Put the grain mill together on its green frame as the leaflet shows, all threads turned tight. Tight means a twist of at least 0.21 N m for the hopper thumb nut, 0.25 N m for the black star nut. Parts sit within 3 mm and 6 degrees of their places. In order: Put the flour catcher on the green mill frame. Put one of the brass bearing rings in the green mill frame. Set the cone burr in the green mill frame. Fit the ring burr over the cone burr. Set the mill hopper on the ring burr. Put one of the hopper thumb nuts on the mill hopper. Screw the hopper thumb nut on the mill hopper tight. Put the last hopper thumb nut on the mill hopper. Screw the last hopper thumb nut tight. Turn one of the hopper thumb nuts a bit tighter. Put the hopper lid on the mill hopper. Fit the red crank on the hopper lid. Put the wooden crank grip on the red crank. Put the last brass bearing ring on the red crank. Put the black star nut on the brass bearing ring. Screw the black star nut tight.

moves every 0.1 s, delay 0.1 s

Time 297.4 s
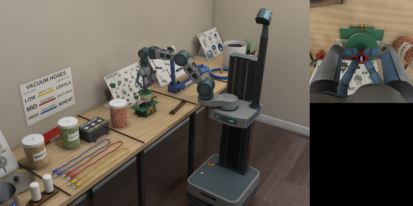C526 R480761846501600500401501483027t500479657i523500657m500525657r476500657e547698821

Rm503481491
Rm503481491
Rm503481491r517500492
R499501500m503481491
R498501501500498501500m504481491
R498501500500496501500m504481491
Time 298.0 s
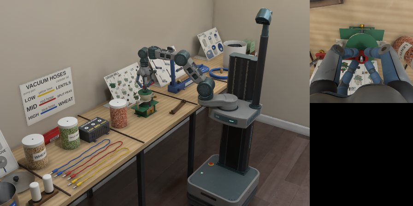C526 R480762846500600500401500483027t500479657i523500657m500525657r476500657e547698821

R499501498m504481491
R500502498500503500500m504481491
R500502498500507500500m504481491
R501501498500504500500m504481491
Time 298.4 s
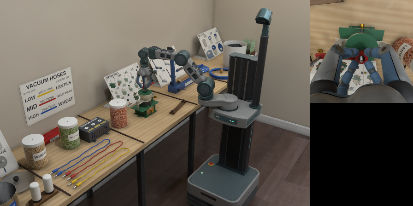C526 R480762846500600500401500483027t500479657i523500657m500525657r476500657e547698821

R502501499501498500500m504481491
R502501500501493500500m504481491
R501501501500494500500m504481491
R500501502500501500500m504481491
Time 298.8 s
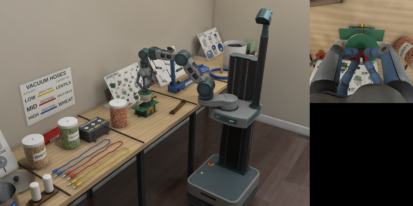C526 R480763846500600500402500480027t500479657i523500657m500525657r476500657e548698820

R499502502500507500500m504481491
R499502499500504500500m504481491
R500502499500499500500m504481491
Rm504481491
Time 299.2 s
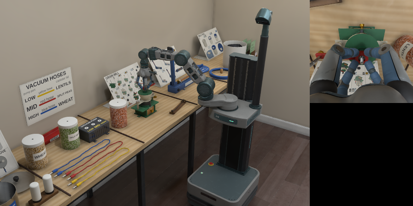C526 R480764846500600500401500484027t500479657i523500657m500525657r476500657e548698820

Rm504481491
Rm504481491
Rt501514493i486500494m504481491
Rt501514493m504481491
R500500499t501514493m504481491
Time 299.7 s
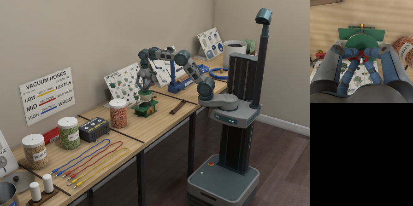C526 R480764846500600500402500483027t500479657i523500657m500525657r476500657e548698820

R499502499500500499500t501513493m504481491
R499504500t501513493m504481491
R500504500m504481491
R500502499t501513494m504481491
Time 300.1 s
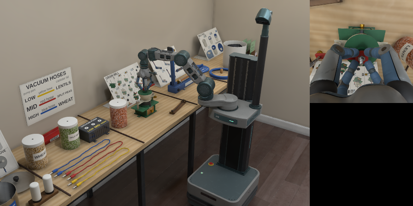C526 R480765846500600500402500483027t500479656i523500657m500525657r476500657e547698820

R500499500t501513494m504481491
Rt501513494m504481491
R500500500t501513494m504481491
Rt501513494m504481491
